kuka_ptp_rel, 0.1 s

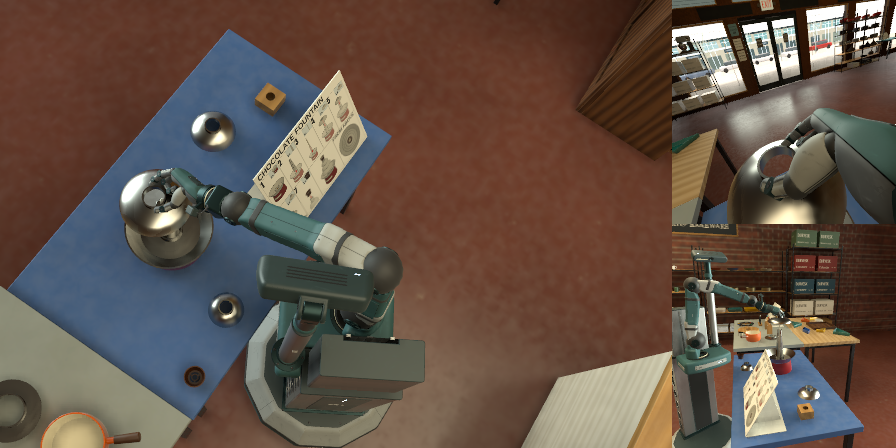R joints -65 -3 115 7 65, 264 529 429, -25 75 -61, 95 32 0, 34, tips 15 13 124, 15 79 125, 6 44 63. Torso joints 541. Base. Camera -314 287 2131, 30 -11 -95, 5 -99 13

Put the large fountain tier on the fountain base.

PTP_REL {A1 0.26, A2 -0.25, A3 0.28, A4 -0.05, A5 -0.13}
GRIP(18.5)
